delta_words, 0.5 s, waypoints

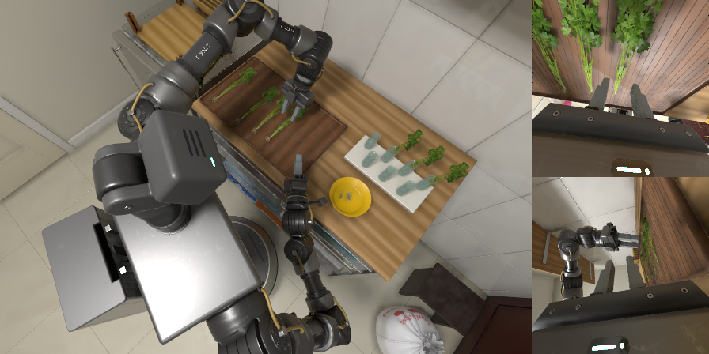R 112 800 372, 7 0 100, 0 100 0, 22. L 92 852 589, -26 93 -25, 70 0 -71, 38. Base. Camera 919, 0 93 36, 100 0 0

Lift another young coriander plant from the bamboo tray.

R right 0 L left 3 down 36 near 1 tipaway 0 close 7 B500500500
